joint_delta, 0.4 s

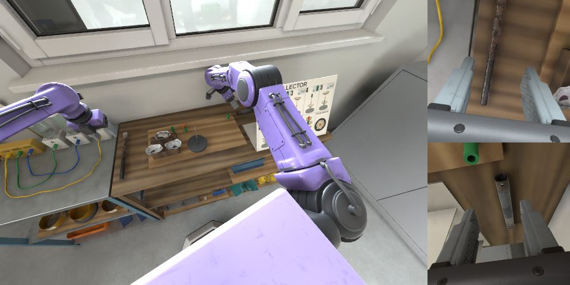R joints 112 9 -2 50 -14 -81 132, 629 -450 102, -11 -53 -84, 98 -20 0, 49. L joints 117 23 50 69 -38 -77 -137, 654 171 167, 19 -5 -98, -22 -98 0, 55. Torso joints 633. Camera 115 -36 620, 51 -28 -81, -48 -87 0

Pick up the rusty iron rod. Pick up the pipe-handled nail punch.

R458577477431486534408500 L343375522213528481395487
